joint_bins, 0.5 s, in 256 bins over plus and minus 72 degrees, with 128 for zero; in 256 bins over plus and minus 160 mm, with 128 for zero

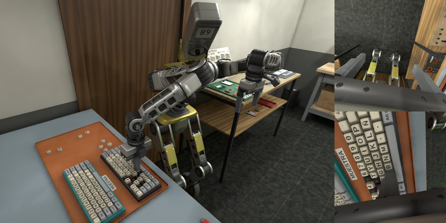R joints 115 -4 117 119 78 58 68, 281 -460 44, 1 -1 -100, -12 99 -1, 0. L joints 111 16 -84 91 -70 101 -102, 397 16 244, 0 0 -100, 0 -100 0, 110. Torso joints 380. Base. Camera 822 -720 619, -71 52 -47, 57 82 4

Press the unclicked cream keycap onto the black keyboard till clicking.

132 125 123 130 123 132 130 0 128 129 128 129 128 128 128 255 128 128 128 128
